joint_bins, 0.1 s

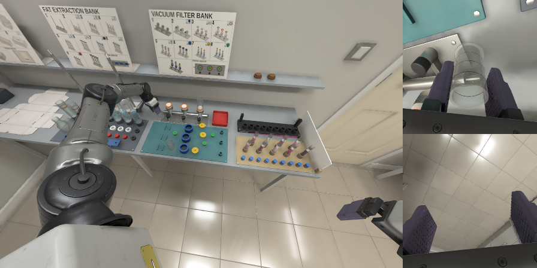R joints 105 37 -86 110 106 -98 74, 464 -138 1199, 0 0 -100, 0 -100 0, 94. L joints 54 81 -95 44 132 -59 -35, 328 793 854, 17 -14 -98, -28 94 -18, 40. Torso joints 376. Head 55 54. Camera 201 60 1515, 33 48 -81, 82 -57 0

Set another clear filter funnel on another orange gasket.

128 128 128 128 128 128 128 255 130 133 128 136 122 128 133 100 128 128 128
